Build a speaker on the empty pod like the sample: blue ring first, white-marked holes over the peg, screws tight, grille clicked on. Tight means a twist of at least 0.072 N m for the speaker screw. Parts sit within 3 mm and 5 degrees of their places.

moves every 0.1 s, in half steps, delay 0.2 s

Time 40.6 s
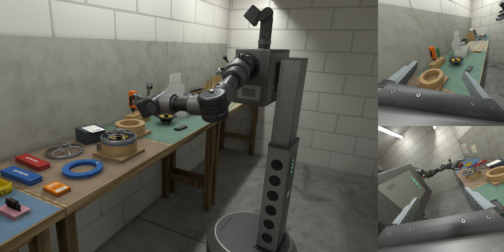C517 R560546689460507408414531540110e644574760 L451573578487507599592538510110e523557484

hold
R500494500 L500494500
R500480500e500482500 L500480500e500482500
R500464500e500464500 L500464500e500464500
R502452499e500454500 L502452499e500454500
R502450499e498454501 L502450499e502454499
R500452500e498454501 L500452500e500454500
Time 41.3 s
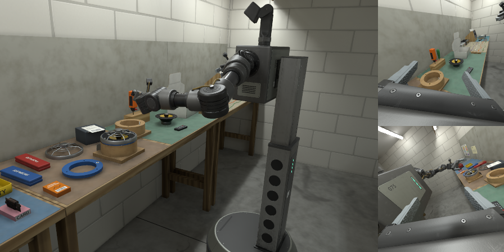C517 R559541689460507408414531540110e644570760 L451568578487507599592538510110e523553484

R500462500e502456499 L500462500e500456500
R500478500e506470498 L500478500e500468500
hold
hold
hold
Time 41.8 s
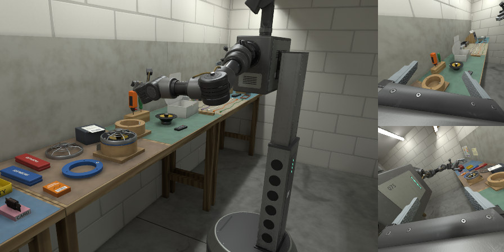C517 R560531689460507408414531540110e644559760 L451558578487507599592538510110e523542484

hold
hold
R500500500 B500500502
B500500508
L500500500 B500500517
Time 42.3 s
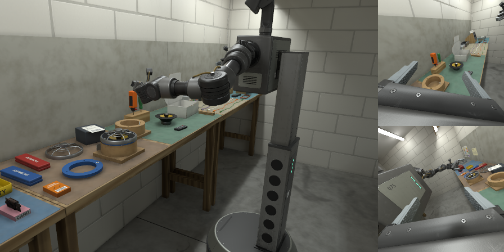C517 R560531689460507408414531540110e644559760 L451558578487507599592538510110e523542484

B500500526
L499500496 B500500533
B500500541
L501500497 B500500548
B500500554
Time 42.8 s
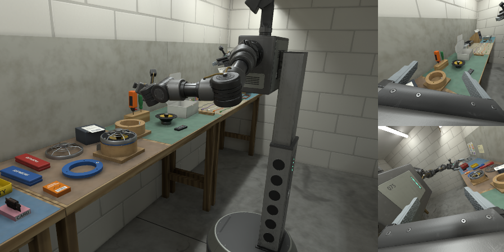C517 R553531684469507405411532532110e633559762 L454558564478507597591538518110e533542478

R499500498 B500500559
B500500566
L501500497 B500500571
B500500573
B500500576
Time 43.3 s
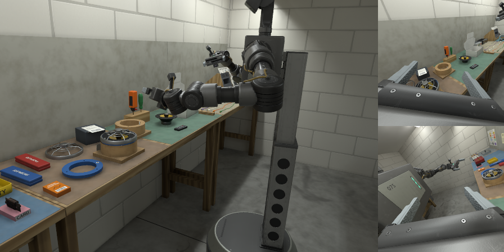C517 R538531669491507401406532511110e600559764 L470558530457507590584538538110e563542465

B500500579
B500500581
B500500583
B500500582
B500500580
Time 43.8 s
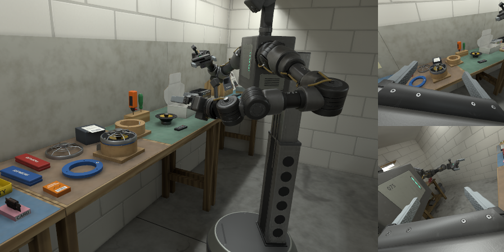C517 R525531646521507402407532482110e557559754 L500558492432507573569538561110e609542458

B500500579
B500500576
B500500573
B500500568
B500500563
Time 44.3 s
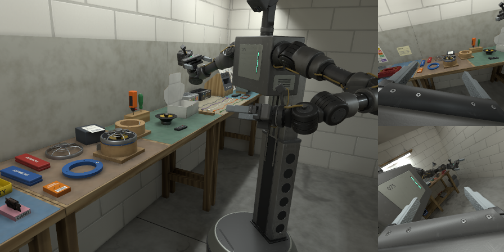C517 R519531619549507413416532455110e516559732 L542558465413507549548538579110e656542465

B500500557
B500500552
L499498503 B500500544
B500500537
L496500501 B500500530
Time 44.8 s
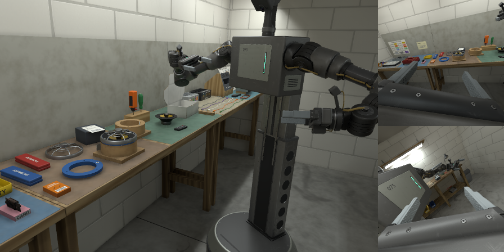C517 R520531598567507426428532438110e491559707 L576558454404507529529538588110e689542480

R499500503 B500500521
B500500513
L498498501
B506500501
B518500499
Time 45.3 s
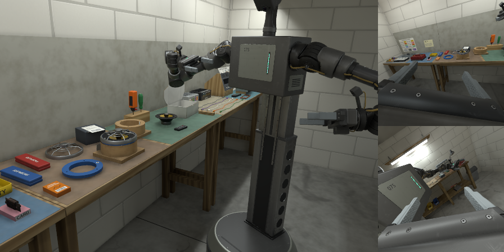C517 R521531591573507432434532432110e482559694 L590558452402507520521538590110e702542489

L495502498 B530500499
B541500499
B550500500
B557500500
B562500500
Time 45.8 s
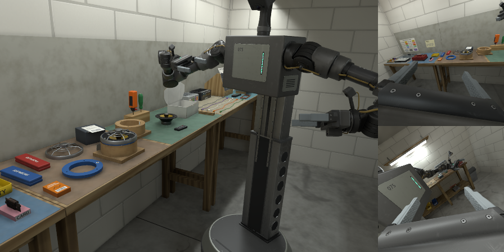C517 R510531582573507432434531432110e473559687 L578558443402507520521538590110e693542481

B563500499
R497500499 B562500500
B559500500
B553500500
B545500500
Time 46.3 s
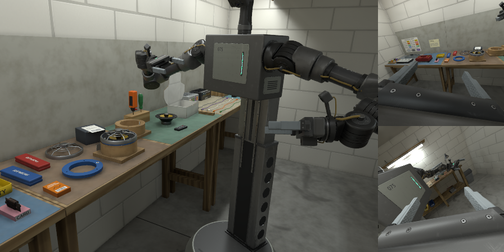C517 R482531561573507432434532432110e446559667 L550558422402507520521538590110e666542461

B536500500
B524500500
B511500499
B502500496
B499500489
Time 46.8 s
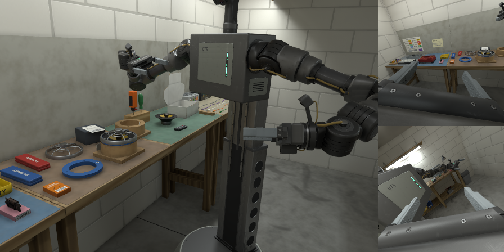C517 R466531549573507432434532432110e428559653 L534559410402507520522538590110e648542447

B499500479
L496500499 B500500469
R491502499 L491502499 B501500460
B501500452
B500500445
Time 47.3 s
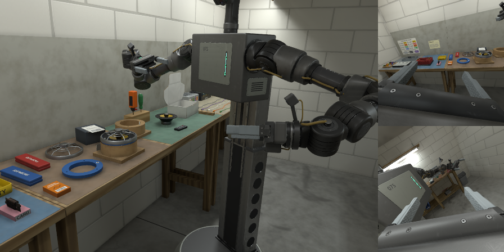C517 R466531556568507427429531437110e433559660 L523558412404507528528538588110e640542442

L501498504 B499500437
B500500431
R501500502 B500500427
B500500424
B500500422
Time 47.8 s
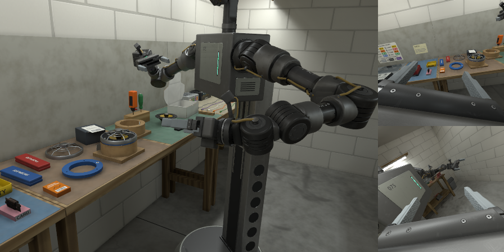C517 R465531578549507413416531455110e455559685 L487558424413507549548538579110e609542426

B500500421
B500500420
B500500421
L498500501 B500500425
B500500429
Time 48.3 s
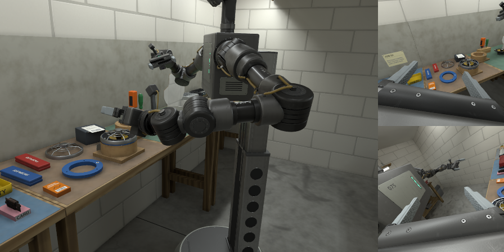C517 R471531605521507402407531482110e494559710 L446558452432507573569538561110e564542417

B500500434
B500500440
L504498499 B500500448
B500500456
L501500497 B500500463
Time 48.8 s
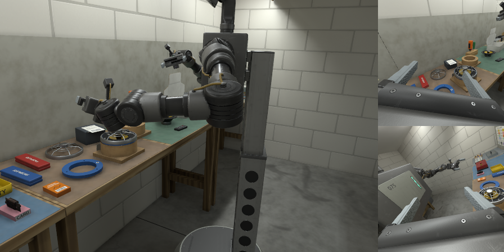C517 R481531625496507400405531506110e532559721 L419558483452507588582538542110e523542420

R499500498 B500500473
B500500483
R499500498 L501500496
hold
hold
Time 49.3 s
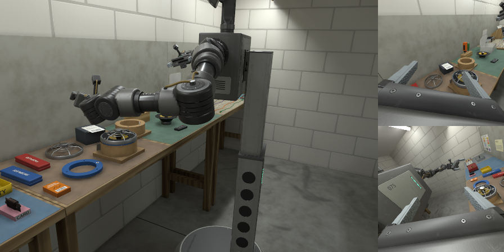C517 R488531633485507401407532517110e551559723 L410558498462507592586538533110e504542425

hold
R500500500
hold
hold
hold
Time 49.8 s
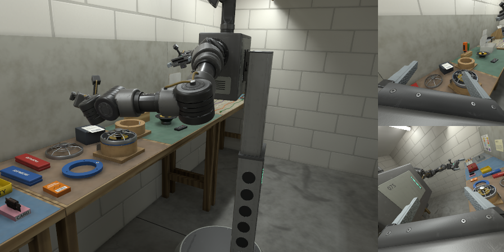C517 R487531632485507401407531516110e551559723 L410558497462507592586538533110e504542425

L494516502495494498460
L489536506490488495460
L484554510485482493460
L480562511479478488460
L478562510477476487461
L477560508476474485500
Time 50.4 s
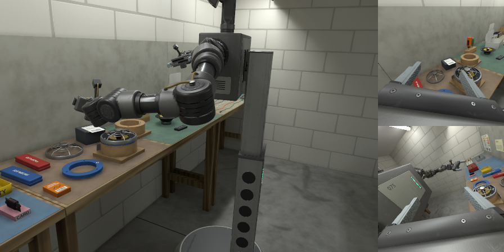C517 R487531632485507401407531516110e551559723 L408565498455514588585538537087e504542425

L479556507476474485500
L479552505477472482500
L479548505481470481500
L480546505483470482500
L480544503485470482500
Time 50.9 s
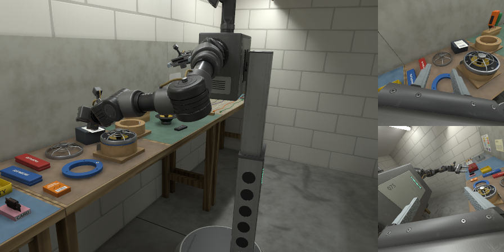C517 R488531632485507401407531516110e551559723 L402581501440539570580535549048e500539425

L481544500487468481500
L482542496491466480500
L485542493494466481500
L487540494495468480500
L488540496495468480500
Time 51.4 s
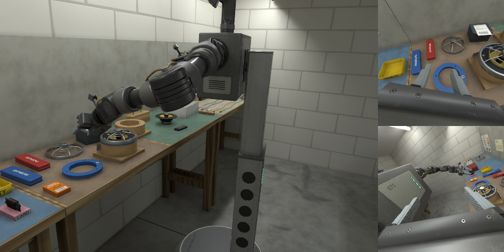C517 R487531632485507401407531516110e551559723 L397592501432557546569529566048e488534427

L487538494497468480500
L490540495499468479500
L490540495501466478500
L492540494501466478500
L492540494504468480500
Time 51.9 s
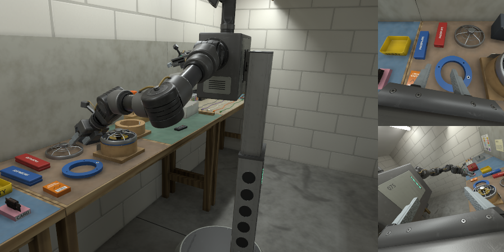C517 R487531632485507401407531516110e551559723 L394603499433570524551520584048e482548434

L493544492506468479500
L495548491505470477500
L495548491505470477500
L496550493507470478500
L496550495508472480500
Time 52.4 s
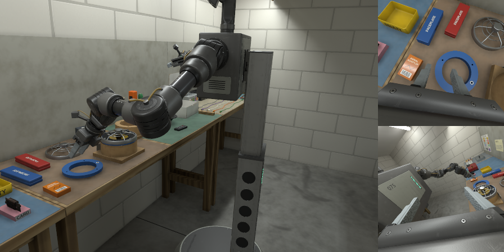C517 R488531632485507401407531516110e551559723 L392614498443582508527509596048e472559444

L499542496507478485500
L501528497505484490500
L502514499
L500504500
hold
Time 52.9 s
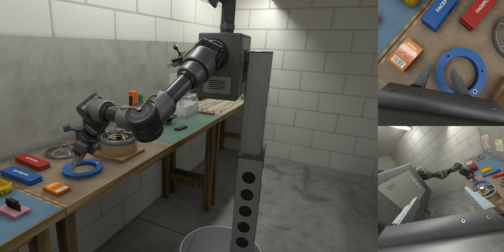C517 R487531632485507401407532516110e551559723 L391626496455589503506500600048e467565452

hold
L495516498500504500500
L493534498500506500500
L496542499500506500500
L497538499
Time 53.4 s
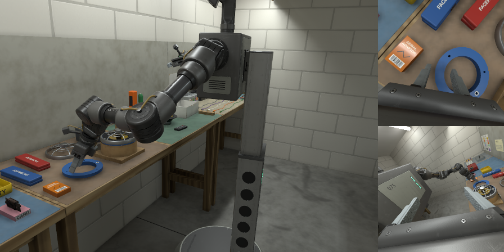C517 R488531632485507401407531516110e551559723 L390629496456590503507500600048e467565452

L500524500
hold
hold
L500498500500500500466
hold
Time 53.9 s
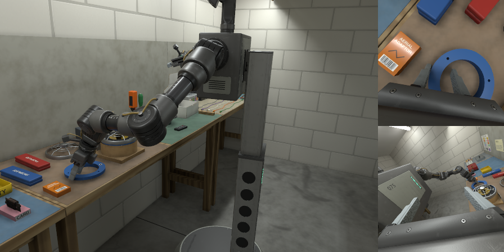C517 R487531632485507401407531516110e551559723 L390635496456590504508500600048e469568453

hold
hold
hold
L501500502
L501500502
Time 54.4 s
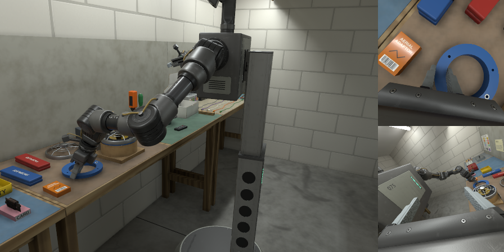C517 R487531632485507401407531516110e551559723 L390635496456590504509500600026e469568453

hold
hold
hold
L498480501500502500500
L496456501500506500500
L492426509500514500500e480474496
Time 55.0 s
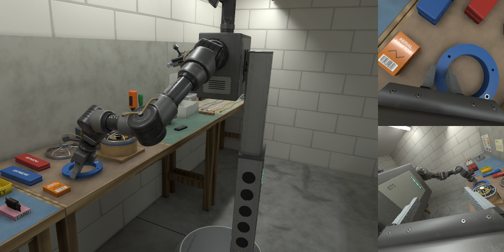C517 R487531632485507401407532516110e551559723 L390635496456590504509500600026e469568453

L490406520500522500500e470464498
L487398536500526500500e453444499
L486402551500530500500e444430502
L490412569502532499500e443430511
L493424585502536499500e442436522
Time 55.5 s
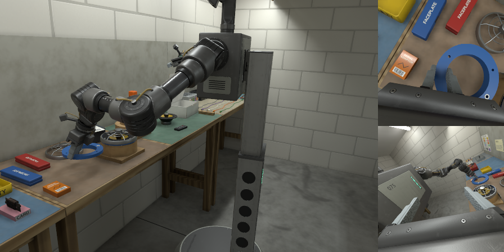C517 R488531632485507401407532516110e551559723 L387614501457589511525501597026e462559452

L496440594502536499500e443446532
L501452601502538499500e446454540
L503462609502538499500e446454546
L506470612500538500500e446454552
L509478613500538500500e450458557
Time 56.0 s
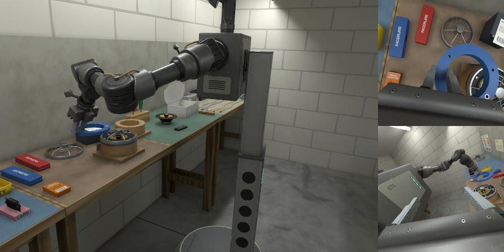C517 R487531632485507401407531516110e551559723 L386597525463589524555500583026e447544458

L513486614502536499500e454464562
L515492611502534499500e459480567
L517496612502532499500e462492574
L520500609502530499500e468504579
L522504609500526500500e472508584
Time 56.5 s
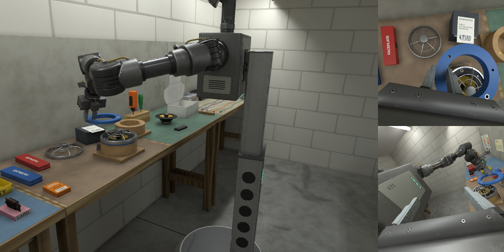C517 R487531632485507401407532516110e551559722 L389593555473590535580500561026e434535474

L523508611500524500500
L522510609502522499500
L524514608502520499500
L524516606502518499500
L524520606500516500500
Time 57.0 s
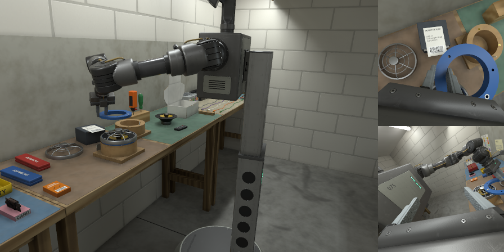C517 R487531632485507401407532516110e551559723 L395595584482590540591500541026e427536497

L524524606500516500500
L521528605500514500500
L520530603502512499500
L517532598502510499500
L514534590502510499500
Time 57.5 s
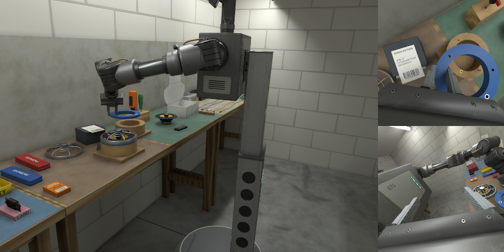C517 R487531632485507401407532516110e551559723 L400602612488590542596500527026e426538523

L509530569500508500500
L502522544501504502500
L500512519
L501504504
hold
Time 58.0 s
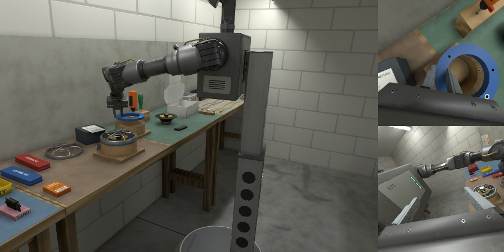C517 R487531632485507401407532516110e551559723 L403610631491590543598500520026e431540544

hold
L497508499501500497500
L495520498
L497526497
L497524497
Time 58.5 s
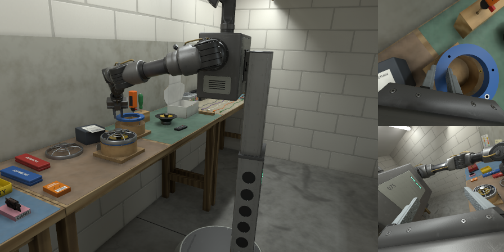C517 R488531632485507401407531516110e551559723 L402611631491589544598499520026e431541544

L499524498
L500526500
L500518500
hold
L499508498
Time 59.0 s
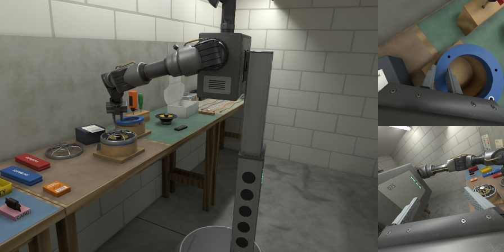C517 R488531632485507401407531516110e551559723 L402617631493589544598498521026e432544546

hold
L499506498
L499496498
L499486498
L501480502501504502500
L501480504500508500500
L502484506499510498500
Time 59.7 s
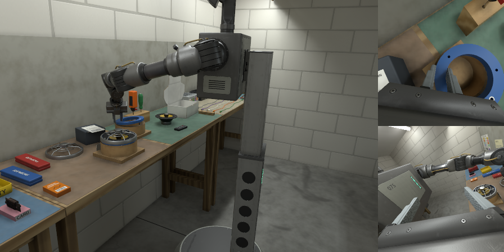C517 R487531632485507401407532516110e551559723 L402616631491589544598499520026e432544545

L500488506500508500500
L500490506500508500500
L499494504500508500500
hold
L500498500
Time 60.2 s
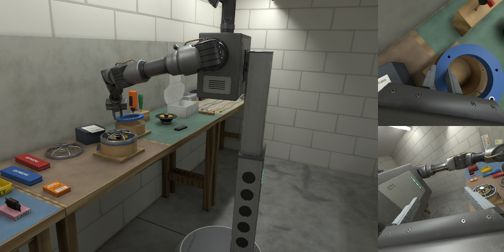C517 R487531632485507401407531516110e551559723 L402612632494590544599500513026e432540547

hold
hold
L502500499501500502500
L502500499503500503500
L501502497504500505500
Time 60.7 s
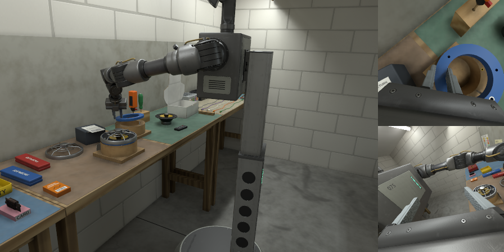C517 R487531632485507401407532516110e551559723 L402612632495589544599500511026e432540548

L499502498504500505500
L500502500502502506500
L500502500502502506500
L500504500504500507500
L500506500504500507500
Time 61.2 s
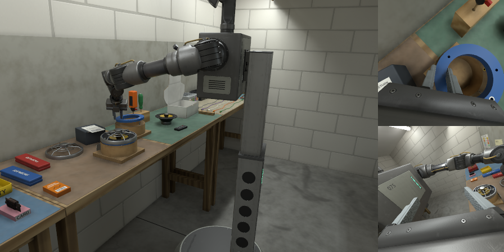C517 R487531632485507401407532516110e551559723 L402613632491588546599505510026e431541545

L502510499
L502516499501500502500
L502520499501500502500
L500518500
hold
